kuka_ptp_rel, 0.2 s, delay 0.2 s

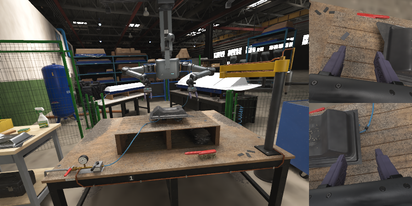R joints 89 68 -113 134 -46 -46 -47, 442 -257 1212, 60 6 -80, 10 -99 1, 60. L joints 59 64 -83 130 -54 -60 -42, 463 262 1198, 67 7 -74, 9 -100 -1, 60. Torso joints 707. Base. Camera 1908 -100 1507, -97 -6 -24, -4 100 -6

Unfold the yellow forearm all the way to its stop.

L: PTP_REL {A1 -3.77, A2 9.11, A3 -4.52, A4 2.45, A5 23.12, A6 2.55, A7 -19.37}
L: GRIP(72.0)
